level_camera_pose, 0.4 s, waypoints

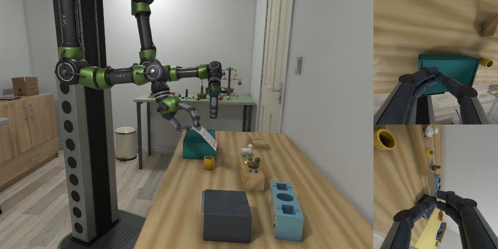R 27 224 885, 76 47 -45, 50 -86 -6, 0, tips 0 -6 144, 12 8 146, -12 6 146. L 131 266 1250, -2 98 -21, -10 -21 -97, 0, tips 0 6 145, 12 -3 146, -12 -3 146. Base. Camera 423, 0 24 97, 100 -1 0
R507556471576547455550414494000t500500500i500500500m500500500 L533567563498598479490479403000t500500500i500500500m500500500 B500500500

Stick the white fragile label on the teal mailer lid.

R511556502578547459550413496000t500506497i500496499m500494498 L533567562498598479490479403000t500498499i500501499m500501499
